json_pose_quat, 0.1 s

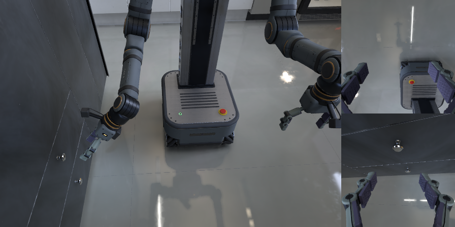R 488 -484 162, 18 -69 -70, -97 0 -25, 80. L 531 216 281, 0 0 -100, 0 -100 0, 106. Camera 941 -218 860, -65 4 -76, 6 100 0
{"right": {"position": [0.488, -0.484, 0.162], "rotation": [0.178, 0.616, -0.684, 0.346], "gripper": 0.080}, "left": {"position": [0.531, 0.216, 0.281], "rotation": [0.001, -1.000, 0.000, 0.001], "gripper": 0.106}}

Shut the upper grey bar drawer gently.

{"done": true}
